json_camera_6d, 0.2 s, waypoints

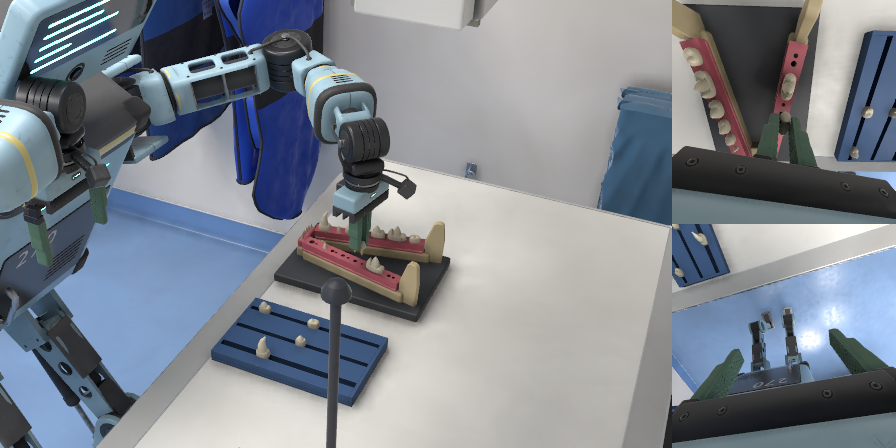R -381 16 1261, -3 83 55, -44 49 -76, 110. L 42 30 1593, -3 84 55, -58 43 -69, 14. Base. Camera 1015, 3 -83 -55
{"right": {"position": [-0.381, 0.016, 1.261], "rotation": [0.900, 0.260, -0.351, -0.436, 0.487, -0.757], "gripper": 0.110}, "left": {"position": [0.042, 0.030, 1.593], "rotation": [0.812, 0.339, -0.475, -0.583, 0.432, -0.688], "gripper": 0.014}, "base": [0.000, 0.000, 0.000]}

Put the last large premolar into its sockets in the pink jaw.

{"right": {"position": [-0.381, 0.016, 1.261], "rotation": [0.900, 0.260, -0.351, -0.435, 0.487, -0.757], "gripper": 0.110}, "left": {"position": [0.044, 0.030, 1.595], "rotation": [0.810, 0.337, -0.481, -0.586, 0.431, -0.686], "gripper": 0.000}, "base": [0.000, 0.000, 0.000]}
